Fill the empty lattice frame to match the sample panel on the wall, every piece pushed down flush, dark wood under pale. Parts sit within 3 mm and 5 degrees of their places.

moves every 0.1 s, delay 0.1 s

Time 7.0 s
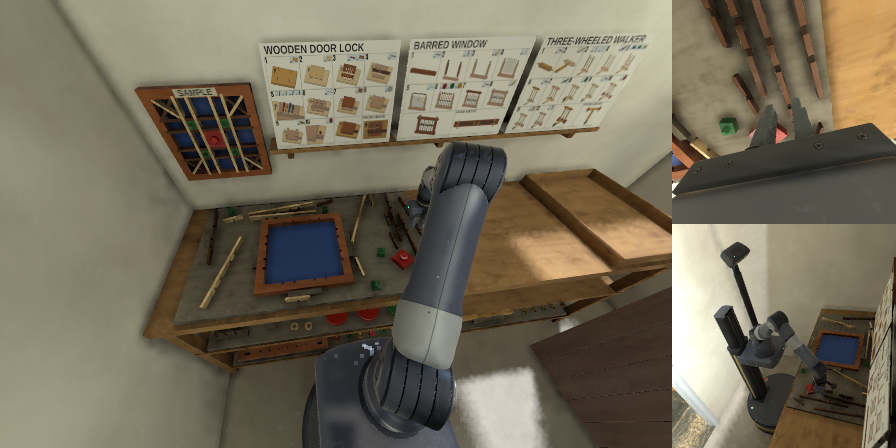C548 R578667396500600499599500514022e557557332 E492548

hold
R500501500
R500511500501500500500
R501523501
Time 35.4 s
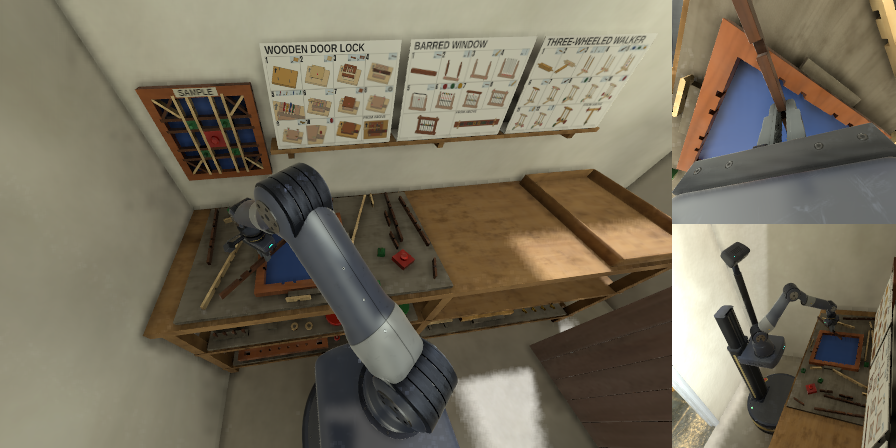C548 R436672362502600501411501546009e484559316 E492548

R452509483498459501500
R467522488499472501500
R485533494500486501500
R496530498
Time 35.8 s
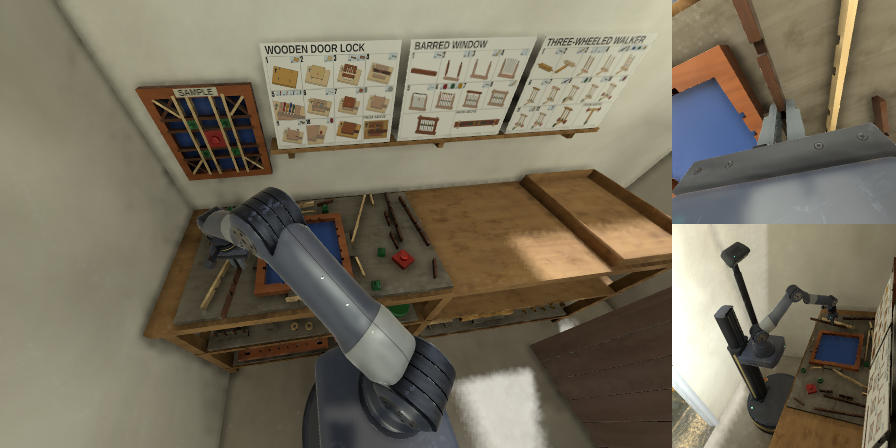C548 R416677355501600499400501491009e473570314 E492548

R500519499
R501511500
R502509499499500500500
R501505499
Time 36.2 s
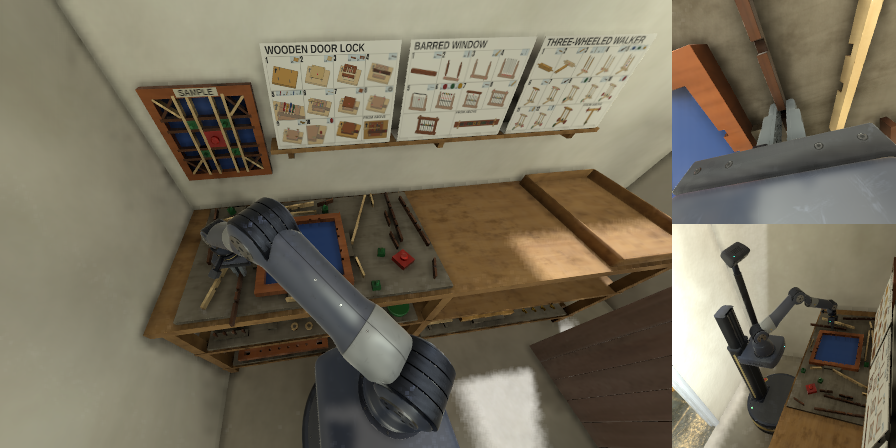C548 R415687354500600500401500486010e469576315 E492548

hold
hold
R501501500499500500513
hold
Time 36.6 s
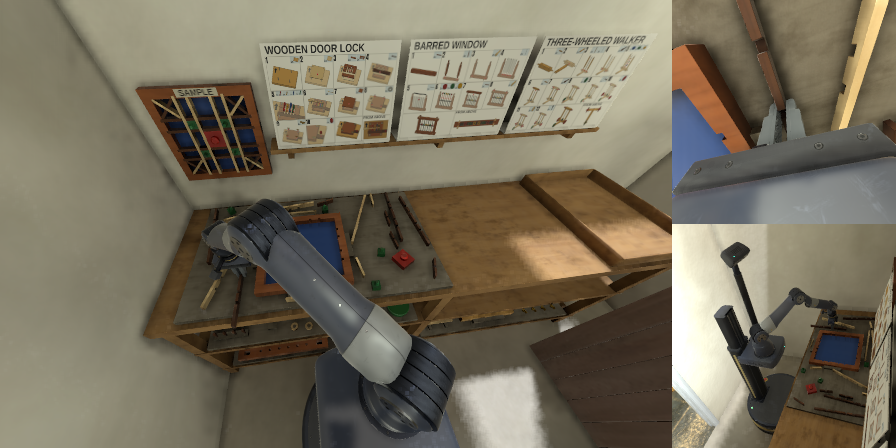C548 R415688354501600500401500486010e469576315 E492548

R501498500
R501494499
R501482499
R501471499
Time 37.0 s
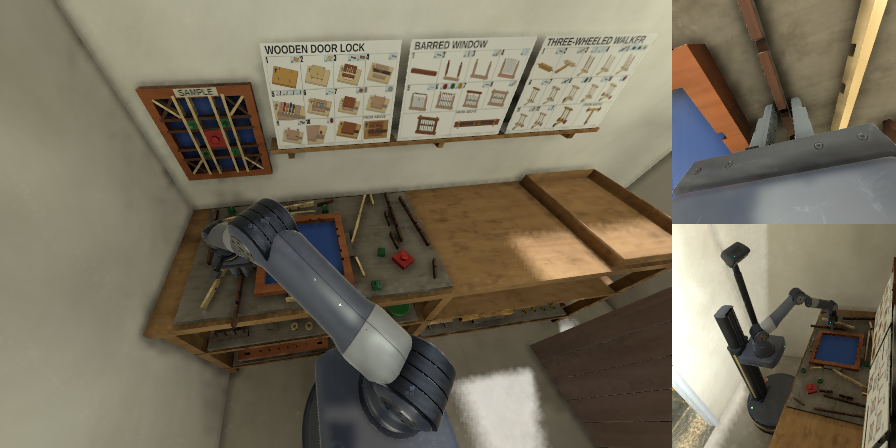C548 R415687354501600499401501486022e469576315 E492548

R501469500
R501476500
R501485500
hold
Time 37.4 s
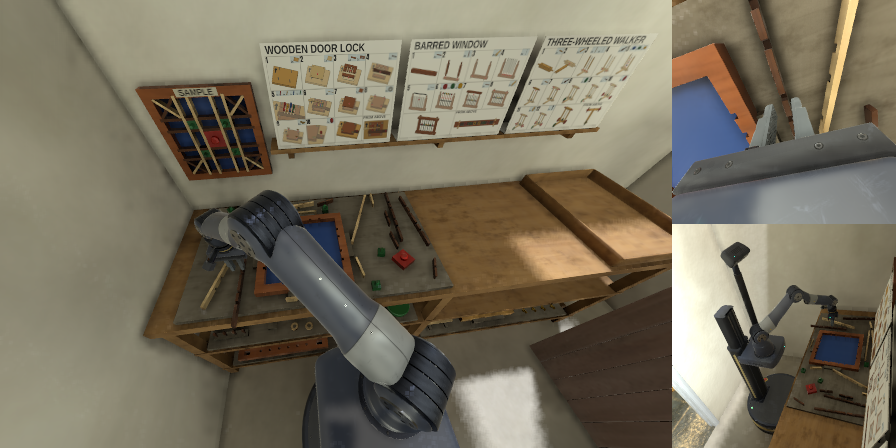C548 R415675355500600499401500486022e472570313 E492548

hold
hold
R501513499
R500525499
R500527499
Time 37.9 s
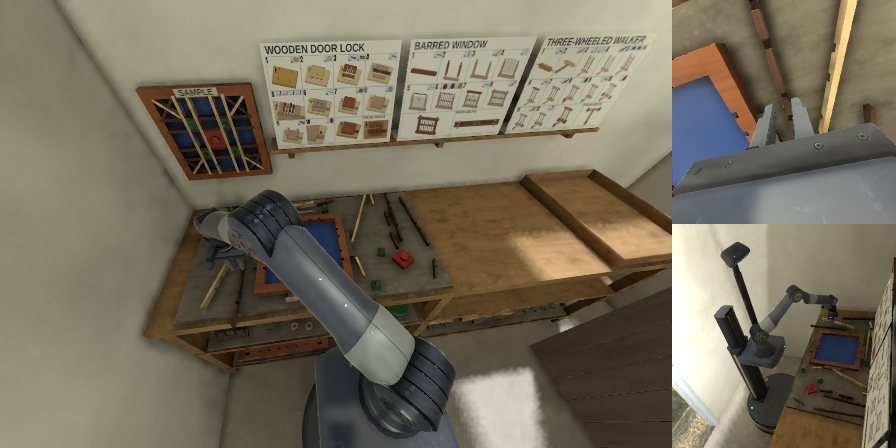C548 R415677355501600499401500486022e472571314 E492548

R500521500500500500500
R501512500
hold
hold
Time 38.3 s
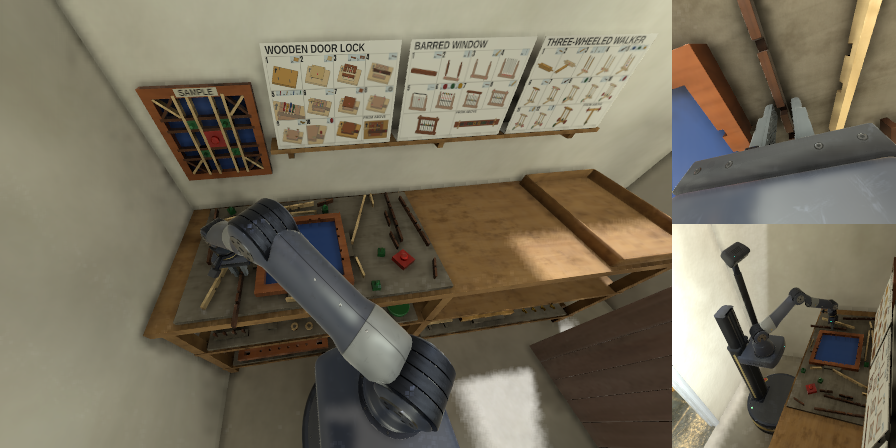C548 R415687354501600498401501486022e469576315 E492548

hold
hold
R501499499500500500478
hold
hold
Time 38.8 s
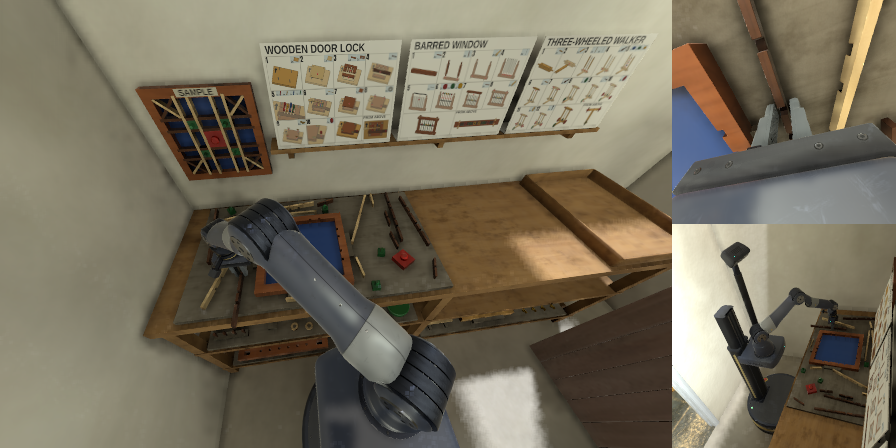C548 R415687354501600498401501486014e469576315 E492548

hold
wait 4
R501485499
R503470499500501500500
R511462501500508501500
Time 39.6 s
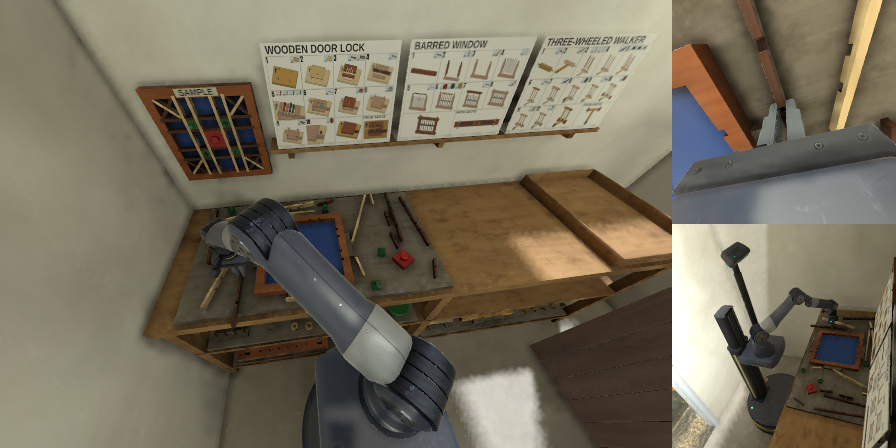C548 R415685354501600498401501486009e470575315 E492548

R523466503500518502500
R538478505500530503500
R551493507500540503500
R556500508501544503500
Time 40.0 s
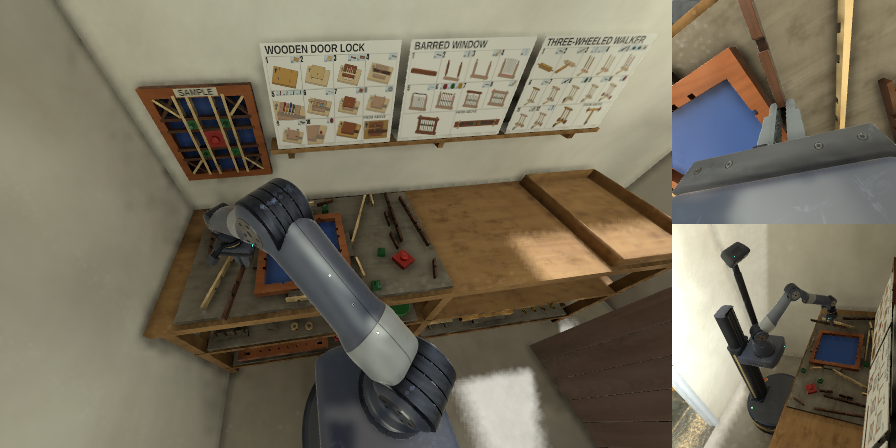C548 R424671356498600499401498513009e479562313 E492548

R556500508502544503500
R557500508503545503500
R556500508503544502500
R556502509503543501500
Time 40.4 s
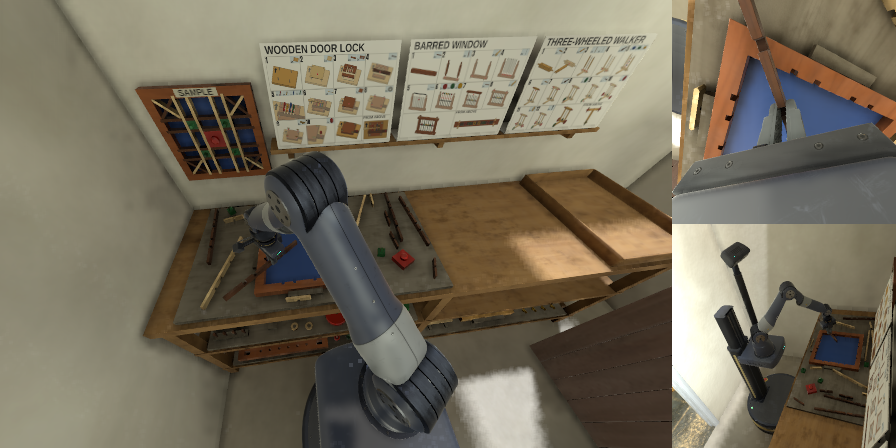C548 R448672360493600505431492572009e492551314 E492548

R552505508503540501500
R539512505503529500500
R521517503502516500500
R509513501
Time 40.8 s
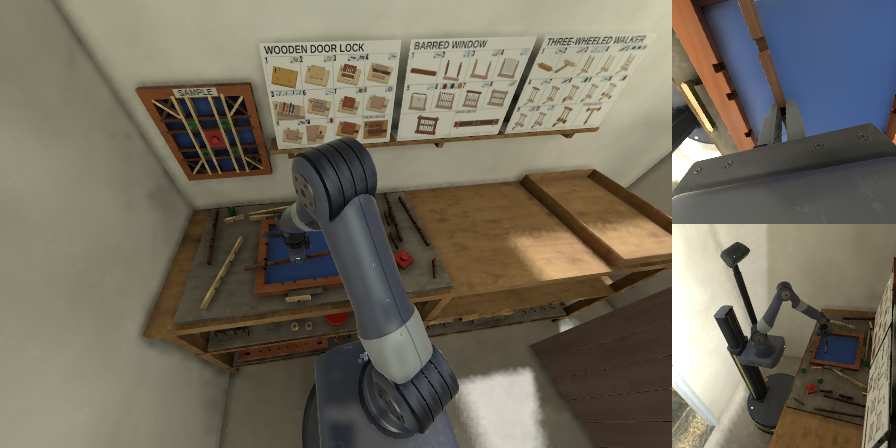C548 R469674363497599513480487597009e500547315 E492548

hold
R501500499500500500500
hold
hold
R501503500
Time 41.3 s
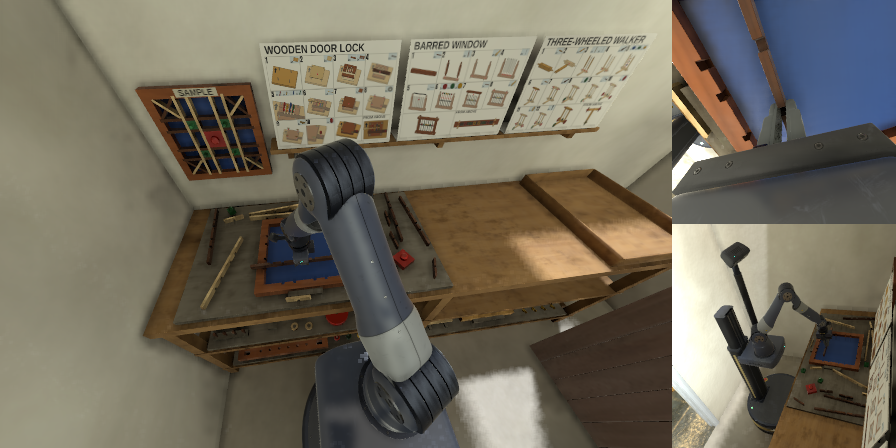C548 R471678364498599513486486598009e500549317 E492548

R501506500
R499505499
R498502498500501500500
R499500497
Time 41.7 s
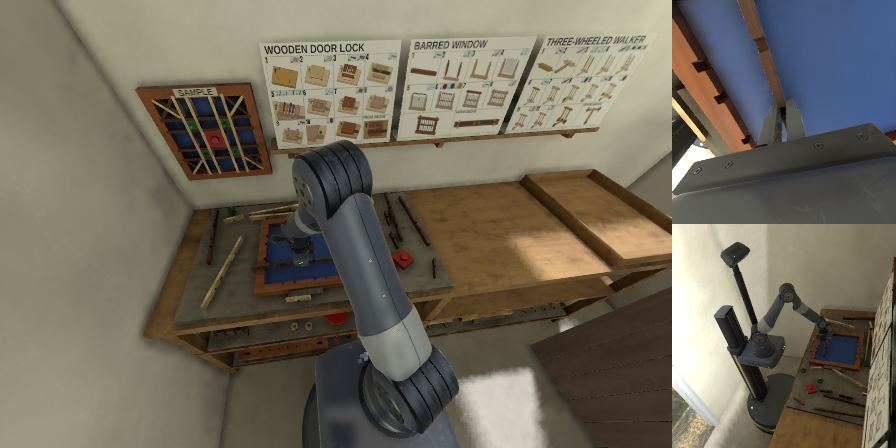C548 R471680364497599513486486598009e500550318 E492548

R501500497
R502501497
R502502497498499499500
R502503498494499499500
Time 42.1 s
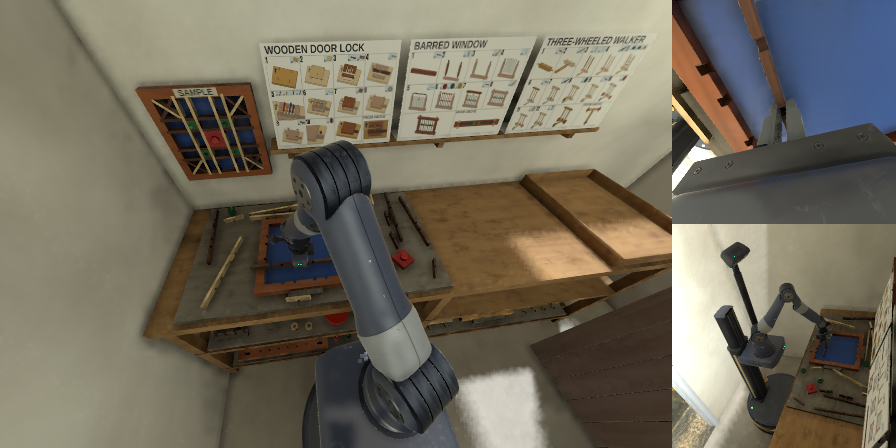C548 R470680363497599513487486598009e499550318 E492548

R501504500492500498500
R501506501492500498500
R500507501493499499500
R500509500496500499500
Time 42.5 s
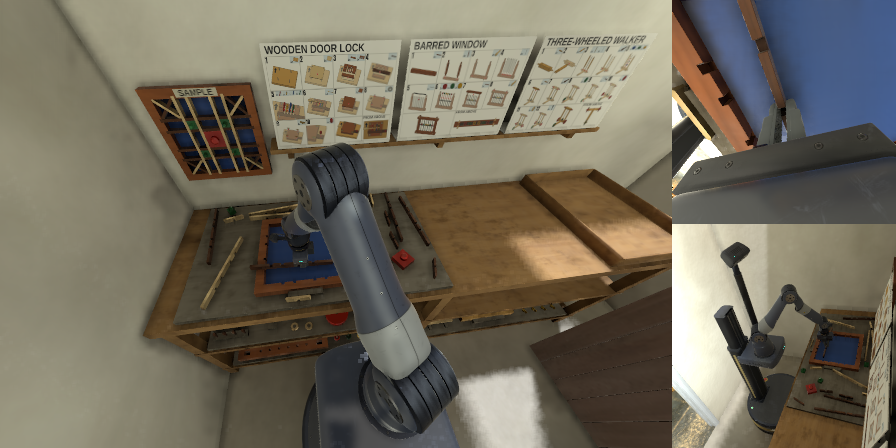C548 R470682363498600503487497599009e499553321 E492548

R501511500
R501512500
hold
hold
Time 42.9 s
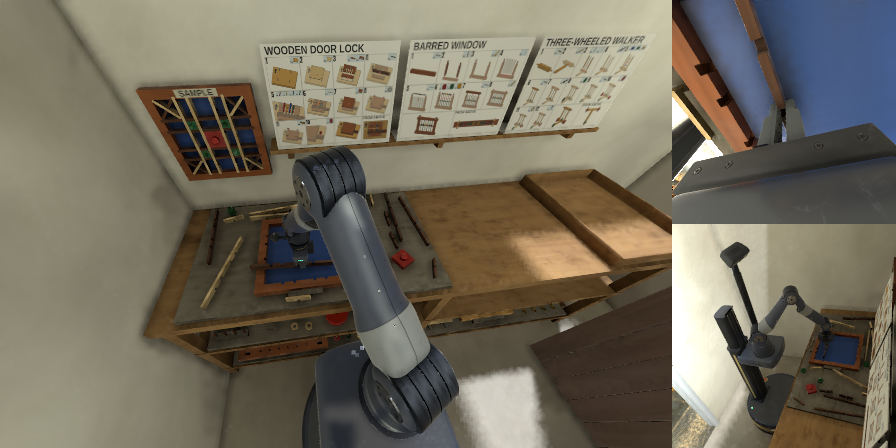C548 R470683363499600500487500599009e498555323 E492548

hold
R501504499
R500499499
R500493499
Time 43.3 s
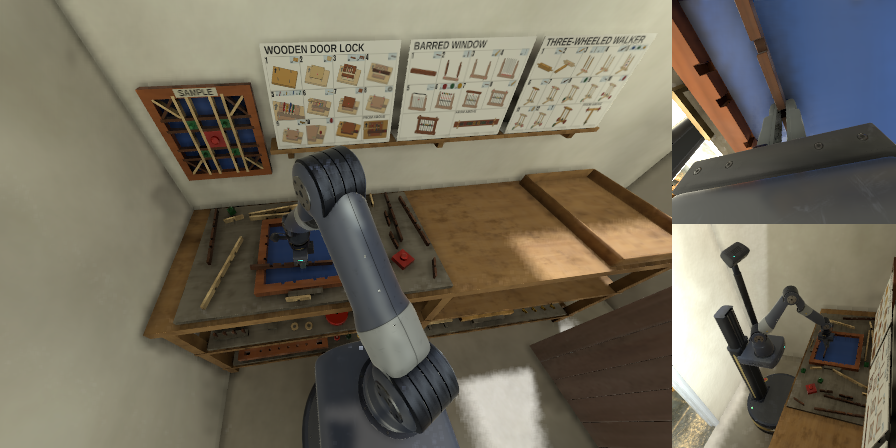C548 R470683363499600500487500599009e498555323 E492548

R501486499
R501483500
R501484500
R501491500
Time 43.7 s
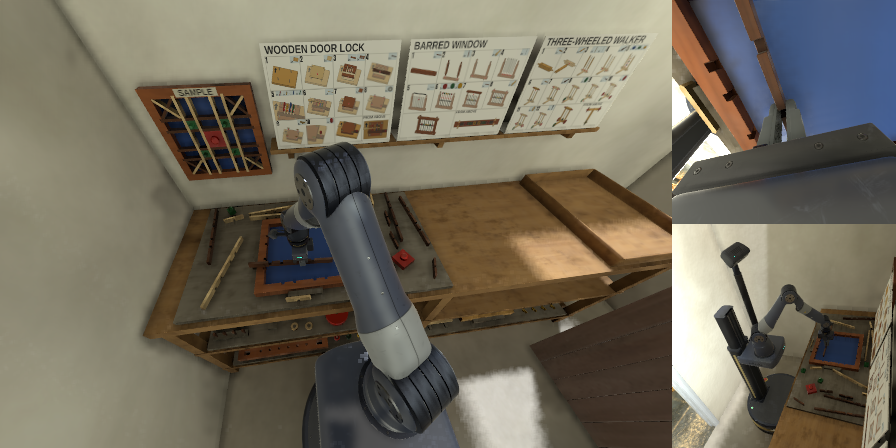C548 R470678363499600500487500599009e500552320 E492548

R501496499
hold
hold
R502502501504500499500
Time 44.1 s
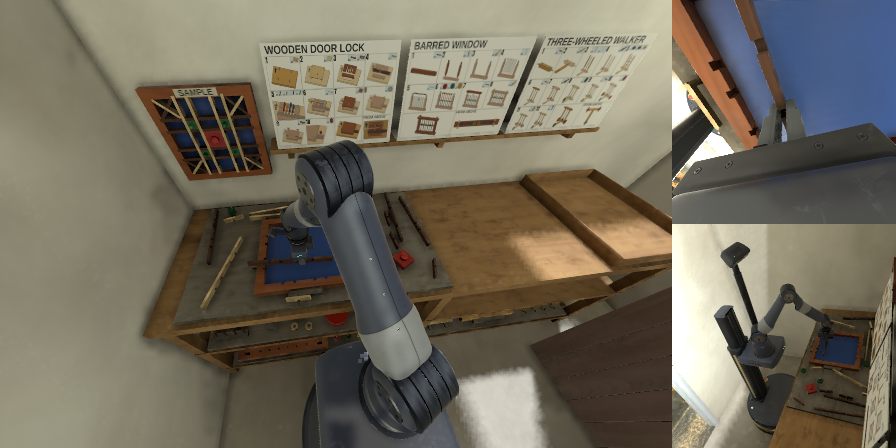C548 R470677363499600500487500599009e500551319 E492548

R503504502509500497500
R503504501511500496500
R502503502510500496500
R502502501
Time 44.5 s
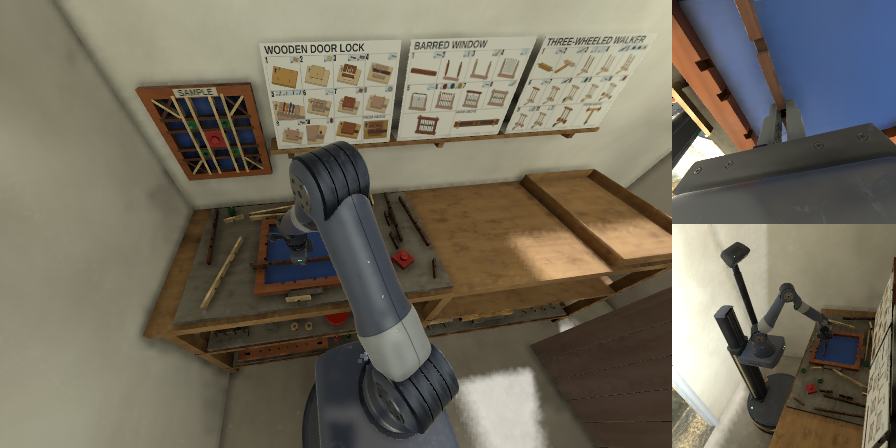C548 R471678363504599512486489598009e499550317 E492548

hold
hold
hold
R501502500
R500505500501499500500
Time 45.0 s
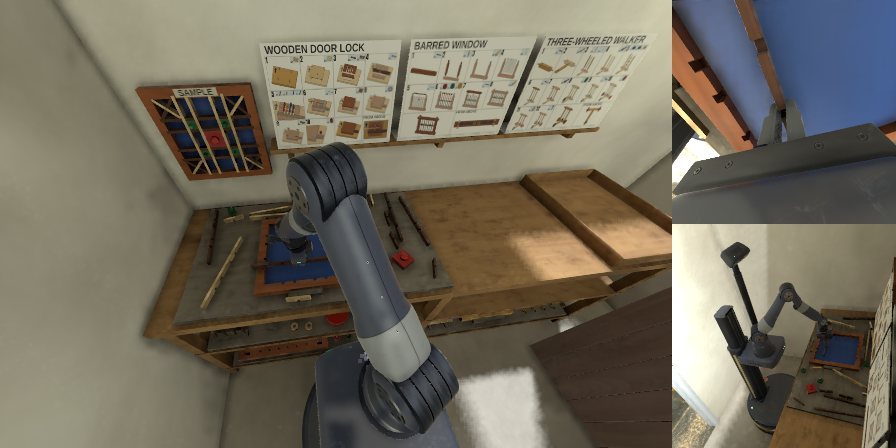C548 R471679364505599514486486598009e498550317 E492548

R498505499
R497502498500500501500
R499500496
R501500496
